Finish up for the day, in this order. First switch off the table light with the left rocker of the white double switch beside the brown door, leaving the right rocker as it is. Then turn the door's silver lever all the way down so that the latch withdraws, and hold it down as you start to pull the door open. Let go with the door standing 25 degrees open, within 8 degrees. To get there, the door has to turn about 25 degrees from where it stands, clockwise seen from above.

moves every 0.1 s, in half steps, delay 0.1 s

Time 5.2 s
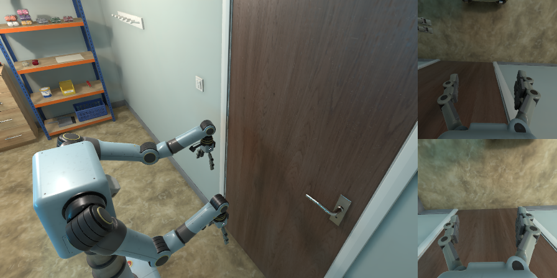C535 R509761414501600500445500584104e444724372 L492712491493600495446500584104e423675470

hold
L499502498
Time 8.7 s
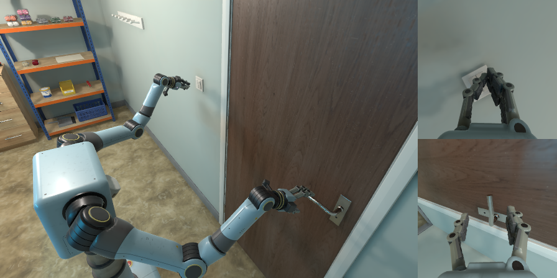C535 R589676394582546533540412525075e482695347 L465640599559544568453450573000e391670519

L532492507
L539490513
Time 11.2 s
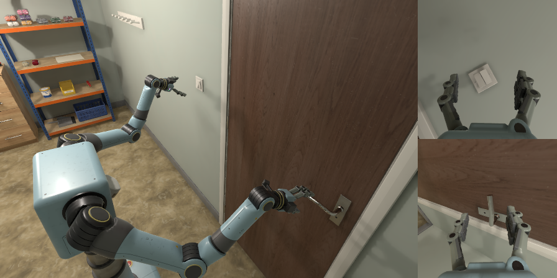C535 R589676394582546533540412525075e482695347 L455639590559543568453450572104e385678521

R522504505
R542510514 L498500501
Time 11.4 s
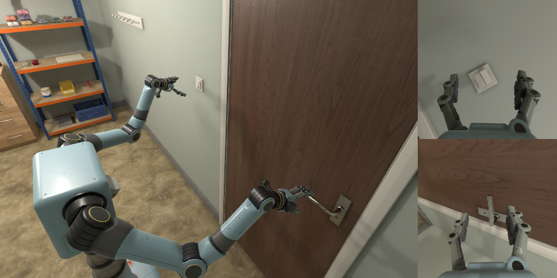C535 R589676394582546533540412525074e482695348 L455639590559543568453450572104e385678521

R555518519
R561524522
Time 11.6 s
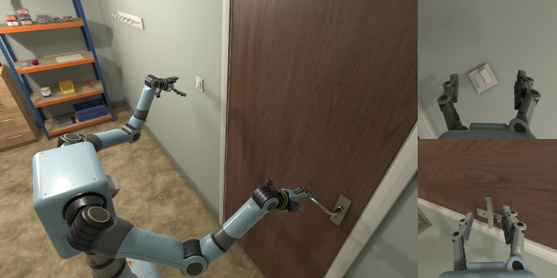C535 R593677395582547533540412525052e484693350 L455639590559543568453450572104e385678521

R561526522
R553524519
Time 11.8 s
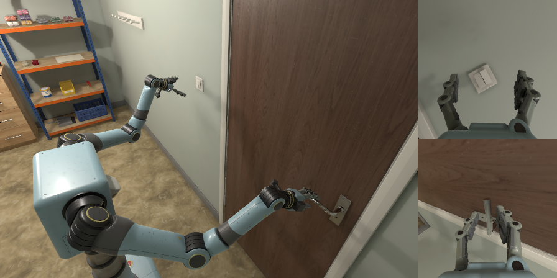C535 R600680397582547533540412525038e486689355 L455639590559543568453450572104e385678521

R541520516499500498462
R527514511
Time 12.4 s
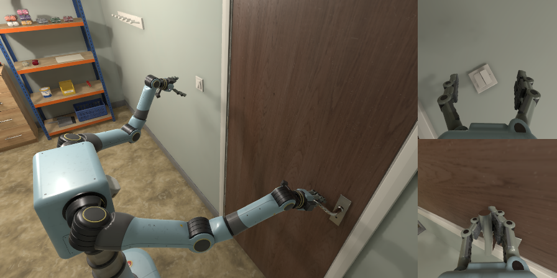C535 R610685401583546533538412527000e489680362 L455639590559543568453450572104e385678521

R503536492477502484500
R505548487472502482500
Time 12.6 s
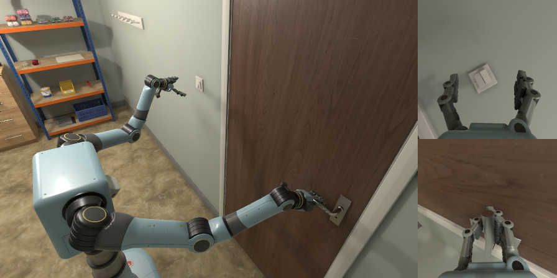C535 R611686401584544530535412531000e488681362 L455639590559543568453450572104e385678521

R508552483469500481500
R510550480469500481500
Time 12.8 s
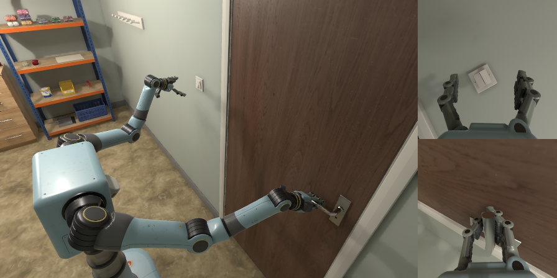C535 R611689400587541526529413540000e487684363 L454639590559543568453450572104e385678521

R511548475469500481500 L501498497
R513548472469502481500
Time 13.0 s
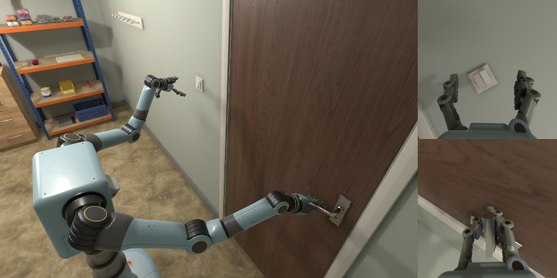C535 R612692399591536520521417552000e486687364 L454639590559543568453450573104e384678521

R515546466471502480500 L504498498
R514544465475500483500
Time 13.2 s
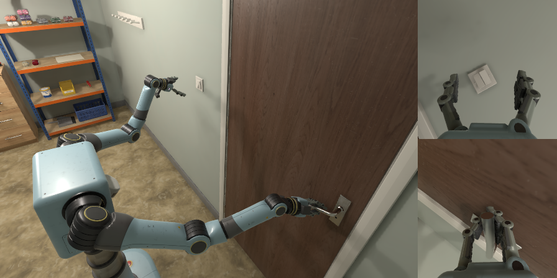C535 R613694398593533517517421559000e485687364 L454639590559543568453450573104e384678521

R513540465478500486500 L506496495
R516540468484502490500
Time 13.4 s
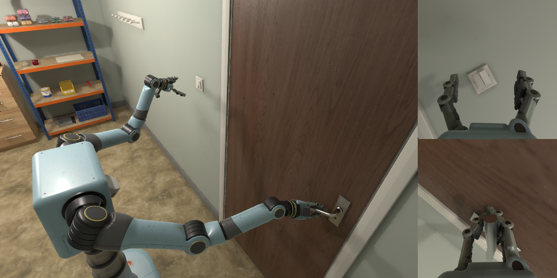C535 R614695396595528514512427567000e485688364 L454639591559543568453450573104e385678521

R515538471490502493500
hold
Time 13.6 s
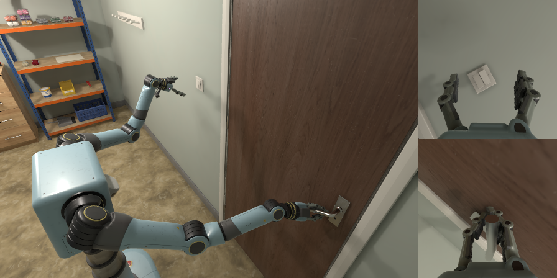C535 R615696395596525512509431572000e484689364 L454639591559543568453450573104e385678521

hold
hold
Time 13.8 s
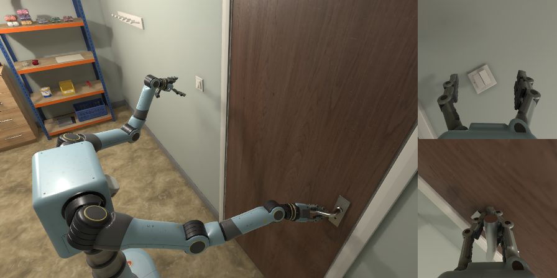C535 R615697394596524511508433574000e485689364 L454639591559543568453450573104e385678521

hold
R509528482 L503498496
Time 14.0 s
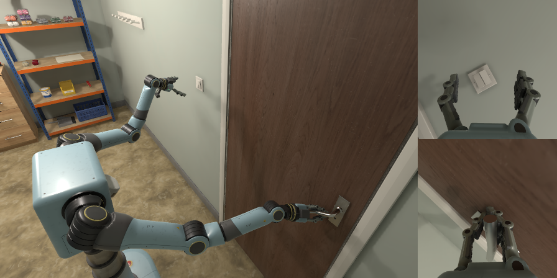C535 R615697394596524511508433574000e484689364 L454639590559543568453450573104e385678521

hold
R510532480
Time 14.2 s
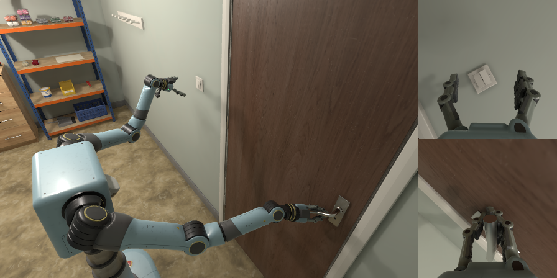C535 R615697394596524511508433574000e484689364 L454639590559543568453450573104e385678521

R511534475 L506498495
R506534471
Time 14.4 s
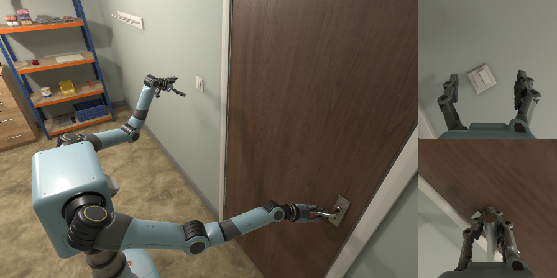C535 R615697394596524511508433574000e484689364 L454639590559543568453450573104e385678521

R498534468503502501500
R487534462503506501500
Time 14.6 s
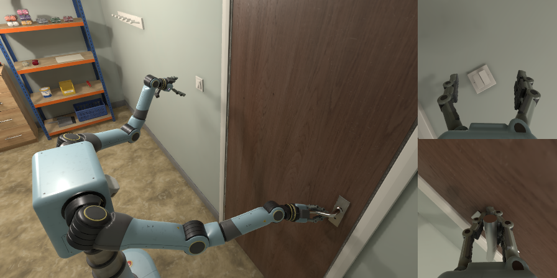C535 R615697394596524511508433574000e484689364 L454639591559543568453450573104e384678521

R477534456505508502500
R466532450505510502500
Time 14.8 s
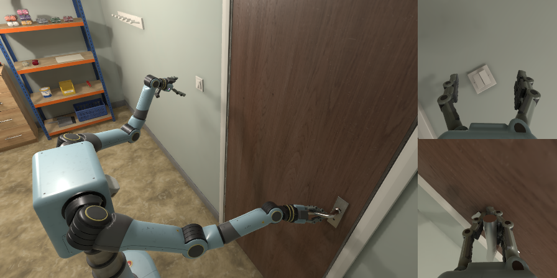C535 R613697393597524510509434574000e482693362 L454639591559543568453450573104e385678521

R455532446505512502500
R447530448508512503500
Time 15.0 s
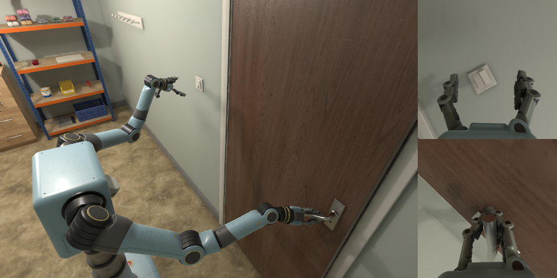C535 R608698390597524507512433574000e479699359 L454639591559543568453450573104e385678521

R440526453514514507500
R437520463525514511500
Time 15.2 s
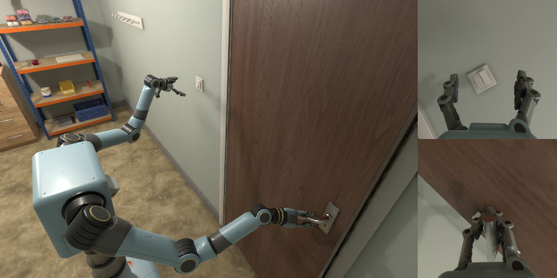C535 R601698386597525503515433573000e475705355 L454639591559543568453450573104e385678521

R432510472532514512500
R427500481536512512500
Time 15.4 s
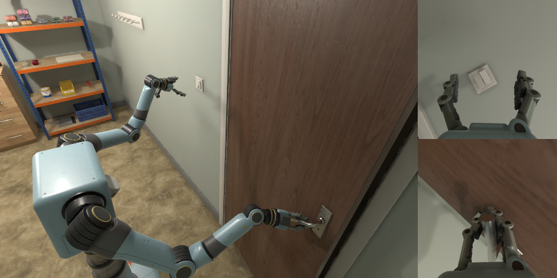C535 R591698382595530498524429566000e469711349 L455639590559543568453450573104e385678521

R426490488540512510500 L501498497
R425480495540510506500 L497498499
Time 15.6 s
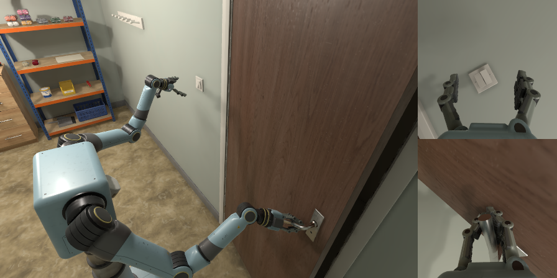C535 R583698381593536495532424557000e467713347 L455639590559543568453450573104e385678521

R425472500541510503500
R425476500539512504500
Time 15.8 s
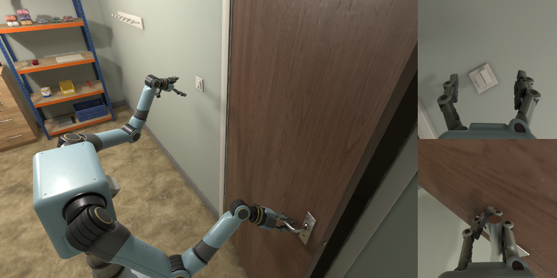C535 R577696380592539496536421549000e466714345 L455639590559543568453450573104e385678521

R427474499538512502500
R432476496535512499500
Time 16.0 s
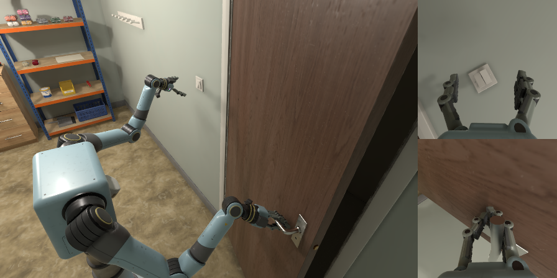C535 R569693380590543496542417537000e465715344 L455639590559543568453450572104e385678521

R437476496528512498500 L498500501
R443476496520510495500 L497498499
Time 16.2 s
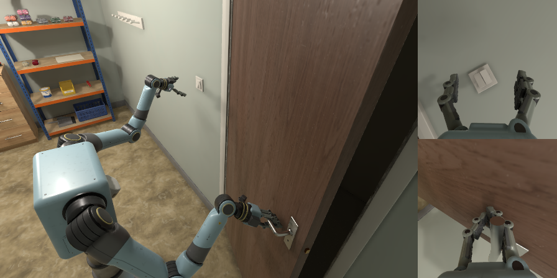C535 R561692380589546497545415526000e464716341 L455639590559543568453450572104e385678521

R450478492515510493500 L499500498
R457480493512508492500
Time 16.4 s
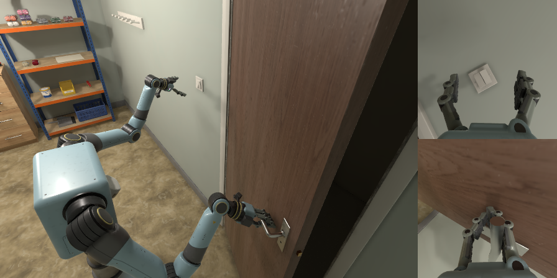C535 R555690379588548496548414519000e462717340 L455639590559543568453450572104e384678521

R464478495512508492500
R470476496512506492500 L496498500
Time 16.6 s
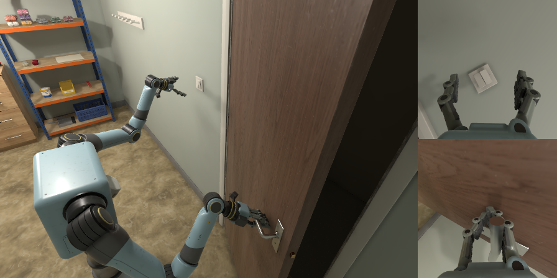C535 R551690379587548495548414515000e461718340 L455639590559544568453450572104e385678521

R475472498510506493500
R481470498510504493500
